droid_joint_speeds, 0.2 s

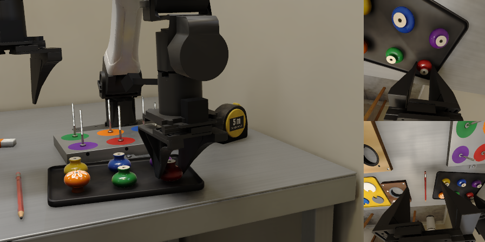R joints 55 35 59 84 92 53, 268 44 118, 5 0 -100, -3 100 0, 75. L joints 10 35 82 63 90 8, 427 231 23, 1 1 -100, 3 100 1, 34. Camera 1027 -63 247, -86 45 -23, 47 88 -2

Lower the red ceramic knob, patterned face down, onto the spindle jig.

[0.00, 0.00, 0.00, 0.00, 0.00, 0.00, 0.00, 0.01, -0.21, -0.22, 0.41, 0.00, 0.01, 0.60]
